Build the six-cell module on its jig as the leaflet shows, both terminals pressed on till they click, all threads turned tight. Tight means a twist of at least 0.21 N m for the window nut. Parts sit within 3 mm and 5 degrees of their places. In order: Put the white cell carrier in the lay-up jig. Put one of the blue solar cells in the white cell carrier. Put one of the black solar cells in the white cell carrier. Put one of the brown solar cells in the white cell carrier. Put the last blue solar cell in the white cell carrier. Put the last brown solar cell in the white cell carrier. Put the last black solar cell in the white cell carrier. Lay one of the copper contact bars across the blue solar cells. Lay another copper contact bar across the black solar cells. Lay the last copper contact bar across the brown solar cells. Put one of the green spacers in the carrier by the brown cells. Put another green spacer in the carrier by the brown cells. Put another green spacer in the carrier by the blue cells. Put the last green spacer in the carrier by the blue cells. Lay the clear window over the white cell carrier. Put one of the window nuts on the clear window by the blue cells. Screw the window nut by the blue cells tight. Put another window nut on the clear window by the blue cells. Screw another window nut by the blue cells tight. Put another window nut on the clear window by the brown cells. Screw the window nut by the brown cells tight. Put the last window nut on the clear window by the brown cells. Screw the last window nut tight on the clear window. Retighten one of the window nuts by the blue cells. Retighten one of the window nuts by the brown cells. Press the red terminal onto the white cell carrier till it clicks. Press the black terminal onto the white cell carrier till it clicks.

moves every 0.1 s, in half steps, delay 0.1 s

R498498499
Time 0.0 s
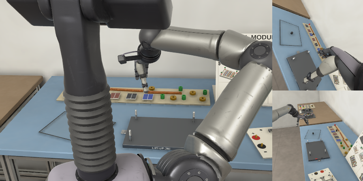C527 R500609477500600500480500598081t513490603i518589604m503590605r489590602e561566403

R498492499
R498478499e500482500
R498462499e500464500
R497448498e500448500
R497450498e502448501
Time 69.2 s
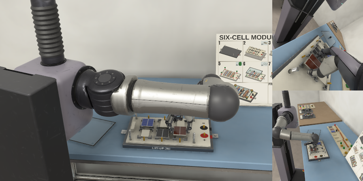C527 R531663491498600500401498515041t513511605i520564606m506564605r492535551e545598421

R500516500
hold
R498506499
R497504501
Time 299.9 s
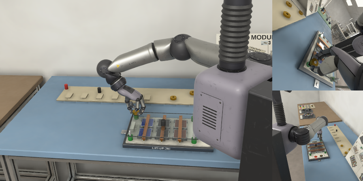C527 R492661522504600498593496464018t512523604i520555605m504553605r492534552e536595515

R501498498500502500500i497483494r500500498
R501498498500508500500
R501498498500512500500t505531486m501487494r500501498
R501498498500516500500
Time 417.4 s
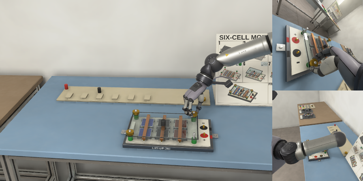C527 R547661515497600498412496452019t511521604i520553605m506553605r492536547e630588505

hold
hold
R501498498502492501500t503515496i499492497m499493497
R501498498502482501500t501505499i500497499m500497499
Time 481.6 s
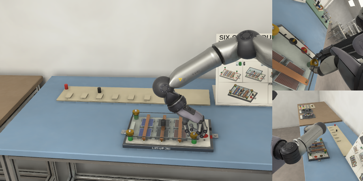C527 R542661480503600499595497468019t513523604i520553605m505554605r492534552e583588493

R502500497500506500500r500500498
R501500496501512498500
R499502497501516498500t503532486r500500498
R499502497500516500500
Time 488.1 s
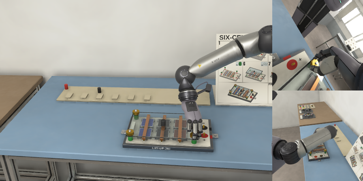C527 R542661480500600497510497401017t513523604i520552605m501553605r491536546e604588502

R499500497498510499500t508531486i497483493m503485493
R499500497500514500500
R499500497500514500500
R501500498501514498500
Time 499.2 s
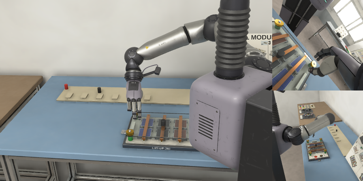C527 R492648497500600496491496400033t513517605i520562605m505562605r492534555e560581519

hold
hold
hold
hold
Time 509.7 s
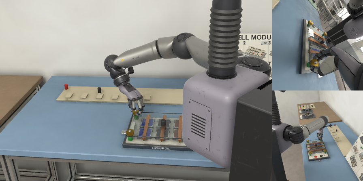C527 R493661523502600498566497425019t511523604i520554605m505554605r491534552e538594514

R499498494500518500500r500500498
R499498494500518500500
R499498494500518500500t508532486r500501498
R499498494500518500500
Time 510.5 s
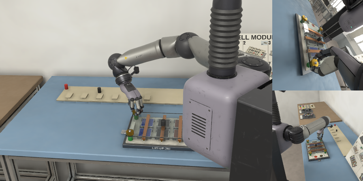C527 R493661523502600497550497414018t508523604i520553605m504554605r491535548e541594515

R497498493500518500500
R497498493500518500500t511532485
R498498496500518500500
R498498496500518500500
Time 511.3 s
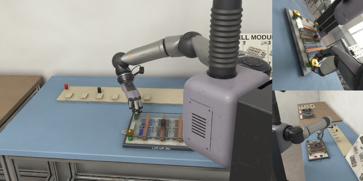C527 R493661523502600497535496406018t508523604i521553605m504554605r491536547e544594517

Rt513532485i496482492
hold
hold
R498498496500506500500
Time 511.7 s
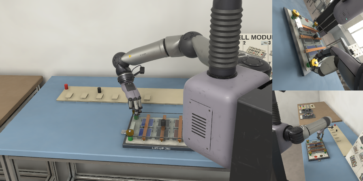C527 R493661523502600497535496406019t509523604i518554605m504554605r491536547e544594517

R498498496500512500500
R498498496500516500500t513533485i499481493m500486494
R498498496502518501500
R499498497502518501500
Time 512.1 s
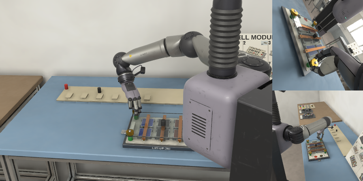C527 R492661523501600497529496404019t510523604i519554605m504554605r491536547e545594517

R501498496500518500500
hold
R502498497500508500500t513533485i497480492m501487494
hold
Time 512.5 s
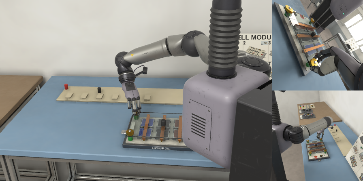C527 R492661523501600497523497403018t510523604i520554606m503552604r491536547e547594518

hold
Rt513533484i495479491m500489495
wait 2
Rt508518495i498489497m501494498
Rt501500500i501500500m501500500
Rt500499500i501501500m500501500
Rt500498500i500503500m500503500
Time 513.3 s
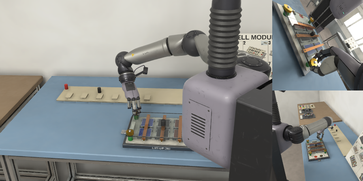C527 R492660522501600497522497402022t510520604i522555606m504553605r491536547e547594518

Rt501498500i500504500m500503500
Rt502495500i500507500m500507500r500499502
Rt503495500i499505500m501508500r500499504
Rt502498500m501505500r500499504
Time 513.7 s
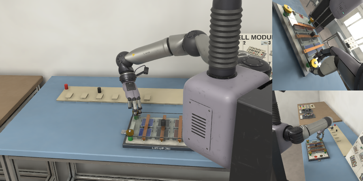C527 R493661522501600497521497402031t511517604i521561606m504559605r491535548e547594518

Rr500499505
Rr500499504
Rt500501500
Rr500500502
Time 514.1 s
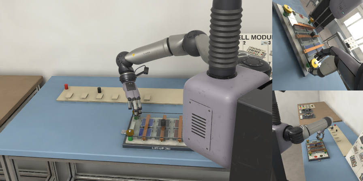C527 R493661522501600497521497402034t512516604i520562606m505562605r491534554e547594518

R500498500
hold
hold
R501498498
hold
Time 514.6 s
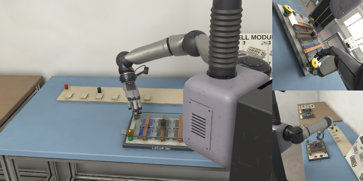C527 R493660523501600497521497402034t512516604i520562606m505562605r491534556e547594518

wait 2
R499472497
R508446496500496500500
R540424491500480500500
R581422485500460500500
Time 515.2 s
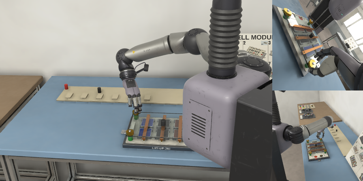C527 R494655523501600497524497403034t512516604i520562606m505562605r491534556e550590519

R627440478502438501500
R659466474502422501500
R679486470502414501500
R686496471501408498500
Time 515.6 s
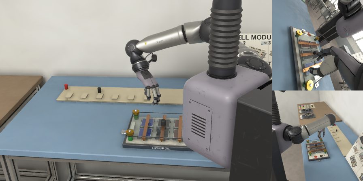C527 R515647520501600498557498418034t512516604i520562606m505562605r491534556e567582521

R684498469501410498500
R671504470501414498500e635490481
R631524476499434497500e602500483
R585542483498456499500e558508489
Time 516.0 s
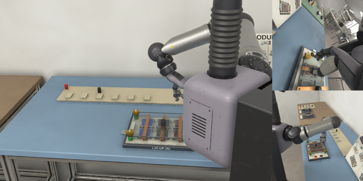C527 R542648516501600500587499451034t512516604i520562606m505562605r491534556e588580519

R541542490
R515526496498490499500
hold
R501502498
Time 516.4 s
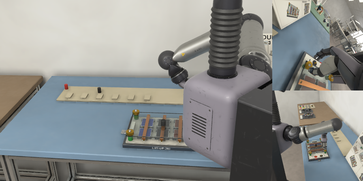C527 R548653515501600499591498460034t512516604i520562606m505562605r491534556e591582519

hold
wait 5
R497500498
hold
hold
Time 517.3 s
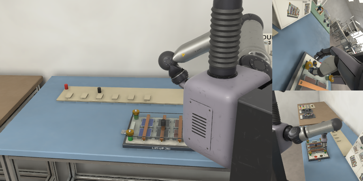C527 R548654515501600499592498460034t512516604i520562606m505562605r491534556e591582519

hold
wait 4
R498504499501512498500
R497512498499524497500
R497526498499530497500
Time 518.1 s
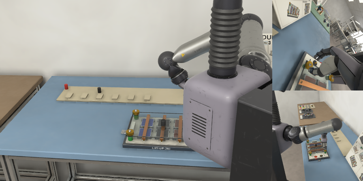C527 R547654515502600499590498456034t512516604i520562606m505562605r491534556e591582519

R497534498499530497500
R497534498
R499528497
R499518497500504500500
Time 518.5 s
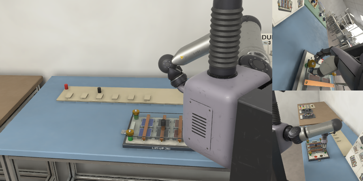C527 R547659514503600498583497445034t512516604i520562606m505562605r491534556e589584520

R499508497
hold
hold
Rt500504500i499494499m500496500
R498500499t500505500i499493499
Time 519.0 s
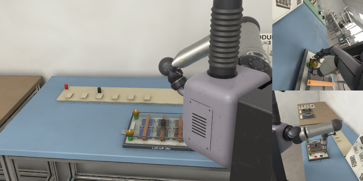C527 R547661514503600498583497444033t512517604i520562606m505562605r491534556e589584520

R497500498i500494500m500495500
Rt500504500i500496500m500495500
Rt500504500i500501500m500495500
Rt500499500m500495500
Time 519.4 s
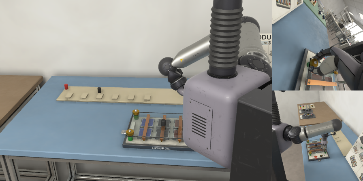C527 R547660514503600498583497444023t513521605i520556605m505556605r491534556e589584520

Rt501511497i499493498m500495498r500500499
Rt502524492i498486496m499490495r500500497
Rt503529489i498485496m499488494
hold
Rt502529488i498485495m500487494r500500498
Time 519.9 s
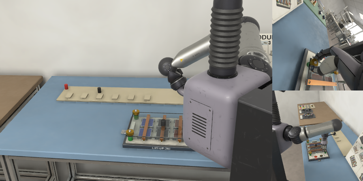C527 R547661514503600498583497444019t513523604i520555605m505555605r491534552e589584520

Rt502530486i498484494m500486493r500500498
Rr500500498
R499500497500506500500t502530487r500500498
R499500497500510500500
R499500497500516500500r500501498
R499500497500516500500
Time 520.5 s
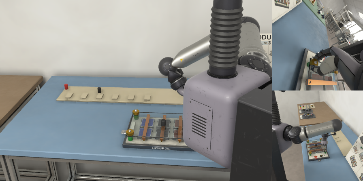C527 R547661514503600498581497441019t513523604i520554605m505555605r491534549e589584520

R499500497500518500500
R499500497500518500500r500501498
R499500497500518500500
R498500496500518500500
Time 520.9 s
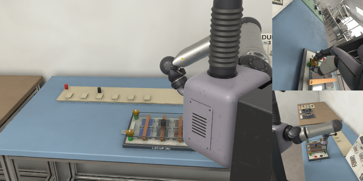C527 R547661515502600498574497433019t511524604i520554605m506555605r491536547e591585520

R498500496500518500500
R498500496500518500500
R498498496500518500500
R499498494500518500500
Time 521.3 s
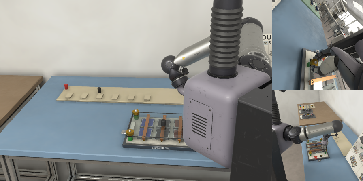C527 R547661515502600498567497426019t511524604i520554605m506555605r491536547e592585519

R499500494500518500500
R499500494500518500500
R498500496500518500500t506530487m499485493r500501500
R498498496500518500500
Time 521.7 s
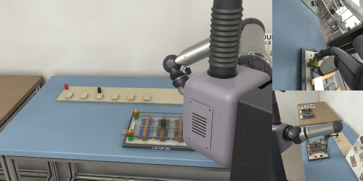C527 R547661515502600498561497421019t511523604i520554605m506555605r491536547e593586519

R498498496500518500500
R498498496500516500500
R498500496500512500500
hold
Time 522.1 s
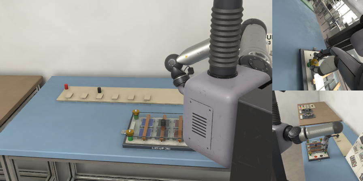C527 R547661515502600498554497416019t512523604i520554605m506555605r491537547e595586519

hold
hold
R498498496500506500500
R498498496500510500500
R498498496500514500500
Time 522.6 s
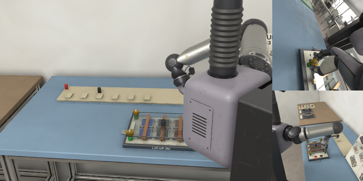C527 R547661515502600497552497415019t512523604i520554605m506555605r491537547e595586518

R498498496500516500500
R498498496500516500500
R498498496500516500500
R498498496500516500500t507530487
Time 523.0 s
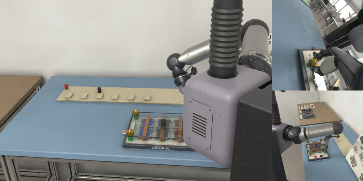C527 R547661515502600497545497411019t511523604i520553605m506555605r491537547e597587518

R498498496500516500500
R496498495500518500500
R496498495500518500500
R496498495500518500500
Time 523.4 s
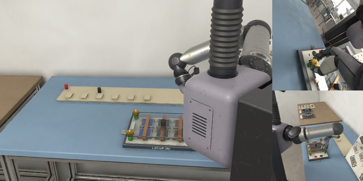C527 R547661515501600497538497408019t512523604i520553605m506555605r491537547e598587517

R498498496500516500500
hold
Rt508530486m498484493
hold
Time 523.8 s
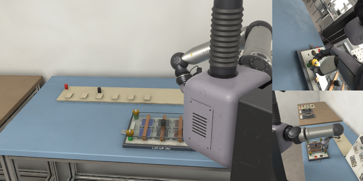C527 R547661515501600497531497405019t512523604i520553605m506556605r491537547e600588517

hold
R495498497500508500500
R495498497500514500500
R495498497500518500500
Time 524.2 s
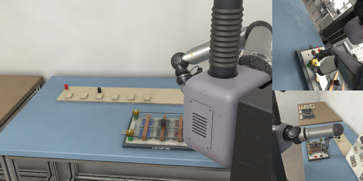C527 R547661515501600497530497405018t514524604i520553605m505555605r491537547e600588517

R495498497500520500500
R495498497500520500500
R495498497500520500500
hold
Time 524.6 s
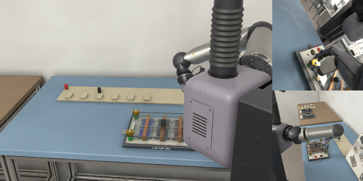C527 R547661515501600497521497402018t514523604i520553605m505556605r491537547e602588516

hold
hold
hold
R495498497502508501500t505530487
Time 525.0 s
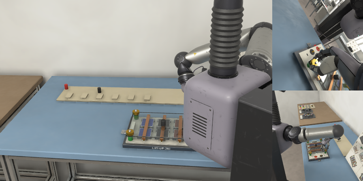C527 R547661514501600497516496401018t513523604i520553605m504555605r491537547e603589516

R495498497502512501500
R496498495500516500500
R495498497500518500500
R495498497500518500500
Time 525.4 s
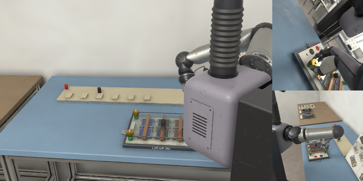C527 R547661514501600497510497401018t512523604i521553605m504555605r491537547e604589515

R495498497500518500500
hold
hold
hold
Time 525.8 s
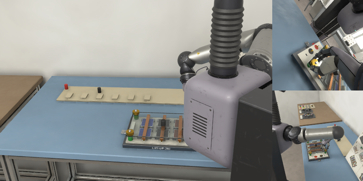C527 R547661515501600497503497400018t511524604i521553605m504555605r491537547e606590514

hold
R495498497499496502500t504516495i498493498m501492497
R495498497499484502500t501500500i500499500m500499500
R495498497500460500500t500499500i500502500m500501500
R495500497502436501500t500498500i500503500m499503500
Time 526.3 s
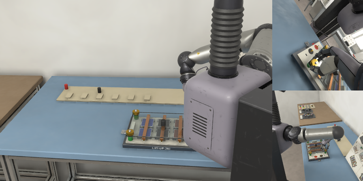C527 R547661514500600496510496401022t511521604i522554605m504556605r491537547e604589515

R496500499502414501500t500498500i500504500m500504500e441482522
R497500501500398500500t500496500i499505500m500505500r500499502
R498498499500390500500t501496500i499505500m501503500r500499504
R498498499499390497500t501498500r500499504
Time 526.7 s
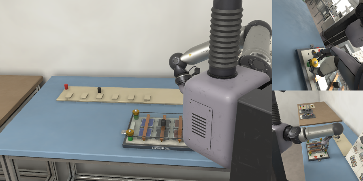C527 R547661514501600497550497413030t512518604i521559605m504560605r491536548e594586519

R499498497501418498500m501501500r500499505
Rr500499504
R499498494500480500500t496502500r500499504
Rt494503500
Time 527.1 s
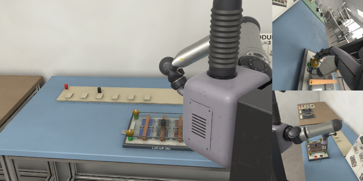C527 R547661515503600499581497442034t517515604i520561605m505561605r491534554e589584520

Rt493504500
hold
Rt491504499
Rt491505499
Rt490505498
Rt489505498
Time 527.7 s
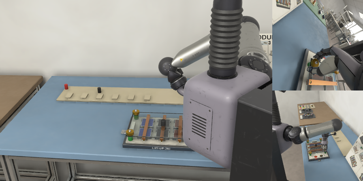C527 R547661515503600499582497443033t516516604i520561605m505562605r491534555e589584520

Rt489506498
Rt488506498
R498498492t488506498
Rt487506498
Rt487507498
Rt491507499i499497500m500496500
R497496486t496506500i499496500
R498496482t497506500i500496500m500495500
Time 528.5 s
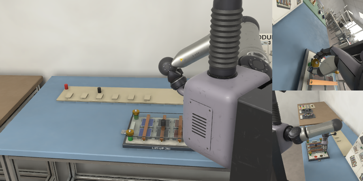C527 R547661515503600499582497443031t516516605i520559605m505560605r491534555e589584520

Ri500496501m500501500
Rt495508499i500501500
hold
hold
R501498491500506500500
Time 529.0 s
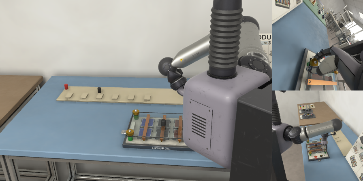C527 R547661514503600499582497443032t520515605i520559605m505561605r491534555e589584520

R501498491500512500500t493509499
R501498491498516499500
R501498491498518499500
R501498491498518499500t493510499
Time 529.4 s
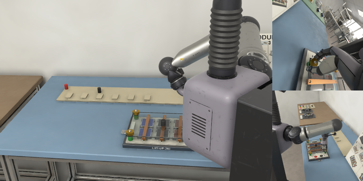C527 R547661514503600498578497438033t519515606i520559605m505561605r491534555e589584520

R501498491500518500500
R501498491500518500500t494510498i500498500m500498499
R502498494500518500500t496521495i499493499m500493498r500500498
R502498494500518500500t498532489i499488497m500488496
